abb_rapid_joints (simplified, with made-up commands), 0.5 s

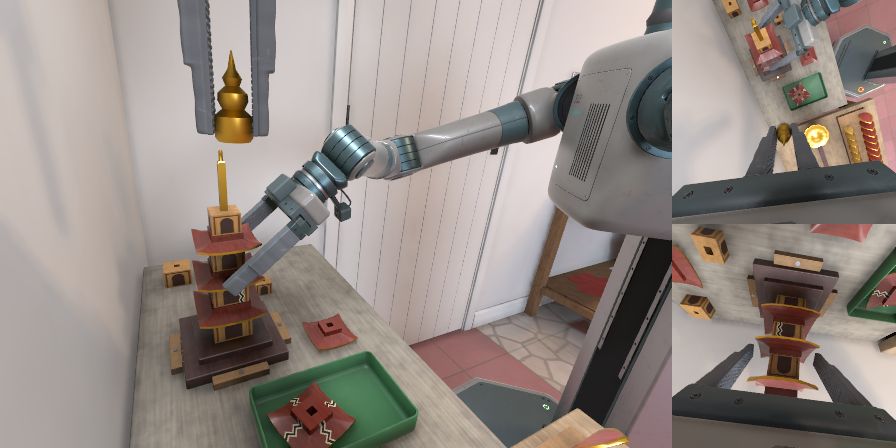R joints 68 -8 -78 82 30 -65 49, 665 318 146, 57 51 -65, -67 75 0, 110. L joints -30 123 38 94 118 -91 142, 542 487 377, 0 1 -100, -88 -47 0, 26. Torso joints 621. Base. Camera 403 718 396, 22 -91 -35, -96 -26 6
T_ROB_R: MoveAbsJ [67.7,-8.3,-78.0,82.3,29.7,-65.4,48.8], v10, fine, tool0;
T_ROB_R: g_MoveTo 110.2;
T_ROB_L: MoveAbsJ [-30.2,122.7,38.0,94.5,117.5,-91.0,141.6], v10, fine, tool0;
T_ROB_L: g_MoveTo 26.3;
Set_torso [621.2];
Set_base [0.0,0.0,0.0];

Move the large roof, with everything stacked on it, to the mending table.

T_ROB_R: MoveAbsJ [67.8,-8.4,-78.2,82.2,29.4,-65.4,48.7], v10, fine, tool0;
T_ROB_R: g_MoveTo 81.2;
T_ROB_L: g_MoveTo 0.4;
Set_base [0.0,-0.1,0.0];
